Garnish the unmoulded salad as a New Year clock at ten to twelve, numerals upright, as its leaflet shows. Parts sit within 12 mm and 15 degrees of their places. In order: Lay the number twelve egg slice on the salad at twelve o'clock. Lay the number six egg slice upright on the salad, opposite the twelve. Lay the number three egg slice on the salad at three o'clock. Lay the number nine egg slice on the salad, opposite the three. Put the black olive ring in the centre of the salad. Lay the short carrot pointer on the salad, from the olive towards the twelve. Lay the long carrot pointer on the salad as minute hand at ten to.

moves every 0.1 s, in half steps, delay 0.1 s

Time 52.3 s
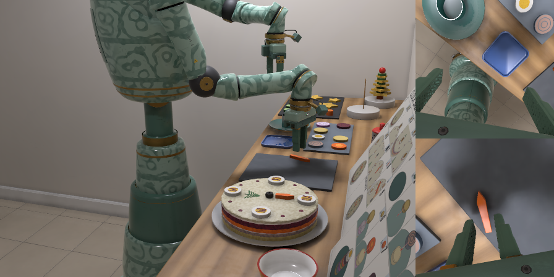C519 R568626582500600500434500425027e497568572 L557584641500600500513500401110e523526705

R500518500500500500497
R501534497
R501536497500498500497
R500526500
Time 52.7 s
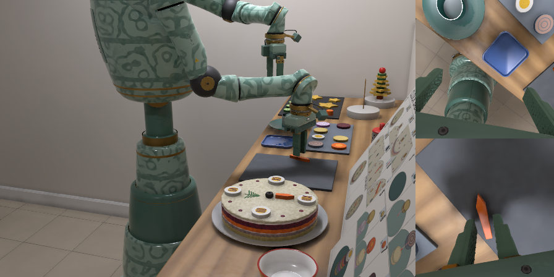C519 R568629582500600500434500425024e497567571 L557584641500600500513500401110e523526705

R500516500502500499497
R500508500
hold
hold
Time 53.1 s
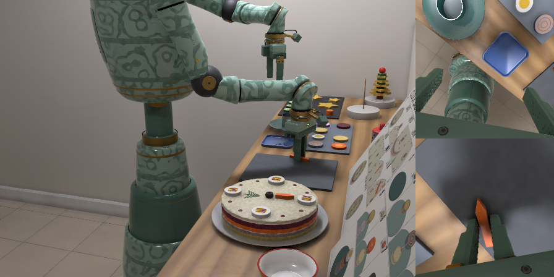C519 R569634582500600500434500425018e498567570 L557584641500600500513500401110e523526705

R498500501500500500497
hold
R500500500500500500497
hold
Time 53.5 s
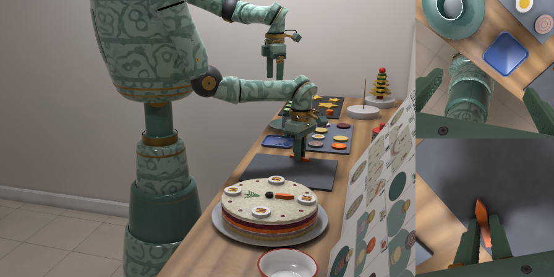C519 R568634582500600500434500425012e498567570 L557584641500600500513500401110e523526705

R500500500500500500497
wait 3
R498482501
R498464496500498500500e492502497
R495448485500490500500e489504492
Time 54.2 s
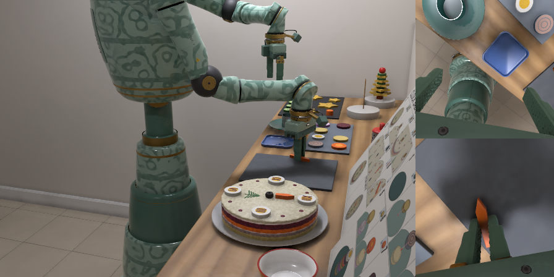C519 R569633582500600500434500425012e498567571 L557584641500600500513500401110e523526705

R490438469500480500500e485506487
R481438447500468500500e481506474
R474446424498458501500
R470458406498452501500
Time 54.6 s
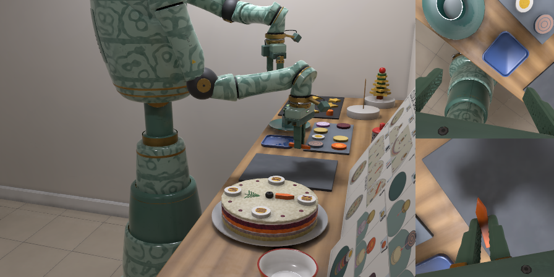C519 R567622578501600501442501418012e494568567 L557584641500600500513500401110e523526705

R469468399501450502500
R468478398501450502500
R467482398500452500500
R467486398498452501500
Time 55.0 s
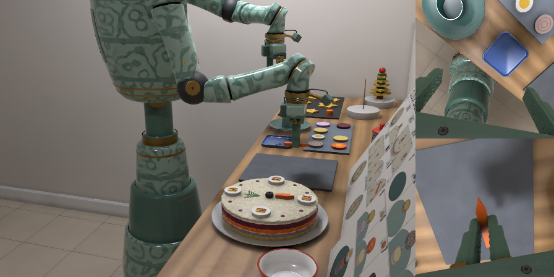C519 R560614556500600501478501402012e488568554 L557584641500600500513500401110e523526705

R468490398498452501500
R468494398500452500500
R467496398500452500500
R467498398498452501500
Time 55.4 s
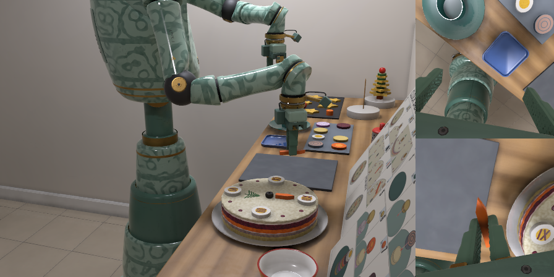C519 R554612537500600500509500400012e481564537 L557584641500600500513500401110e523526705

R467502398498454501500
R468508402500454500500
R471512407500454500500
R477516425500458500500e489482477
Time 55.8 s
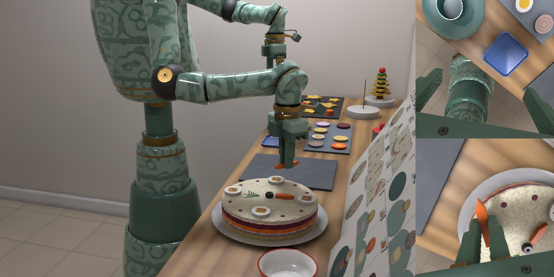C519 R546613513500600500546501411012e475557525 L557584641500600500513500401110e523526705

R482518444497468499500
R490510469497482499500
R496502491
hold
